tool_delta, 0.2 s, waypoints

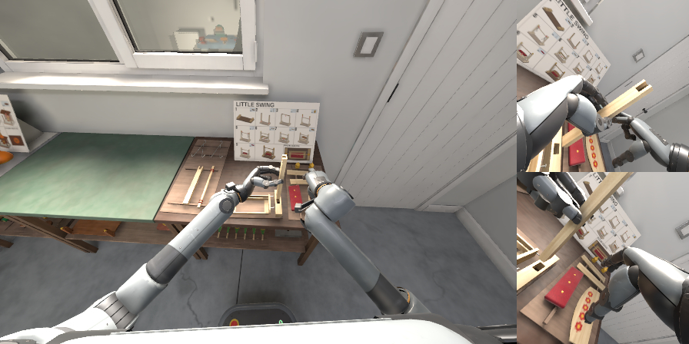R 195 523 383, 16 95 27, -7 -26 96, 94, tips 17 -8 123, 29 102 125, 6 102 125, -13 40 66. L 74 468 399, 100 0 -3, -3 0 -100, 17, tips 16 -30 123, 25 -63 125, 6 -63 124, -13 -42 57. Base. Camera 1416, 0 74 67, 100 0 0

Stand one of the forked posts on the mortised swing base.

R500500500500501499499t500500501i500499500m500500500r500500500 L486500500500500500486t502487497i499508498m500506498r500501500 B500500500
